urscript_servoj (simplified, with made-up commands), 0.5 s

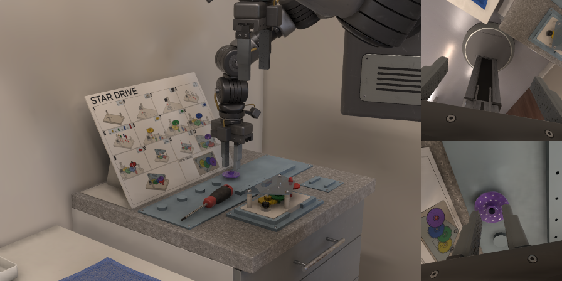R joints 80 43 -120 79 -52 -1 54, 521 -412 40, 0 0 -100, -96 29 0, 28. L joints 119 5 -86 133 -74 24 -137, 315 38 394, 0 0 -100, 0 -100 0, 110. Torso joints 925. Camera -27 1119 593, 35 -89 -29, -93 -37 0
right: servoj([1.3940, 0.7567, -2.0969, 1.3766, -0.9092, -0.0133, 0.9469])
right: rq_move(189)
left: servoj([2.0712, 0.0842, -1.5065, 2.3255, -1.2842, 0.4272, -2.3908])
left: rq_move(0)
set_torso([0.925])

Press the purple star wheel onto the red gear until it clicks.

right: servoj([1.3583, 0.7395, -2.0959, 1.3364, -0.8832, -0.0126, 0.9318])
left: servoj([2.0715, 0.0845, -1.5061, 2.3266, -1.2839, 0.4271, -2.3896])
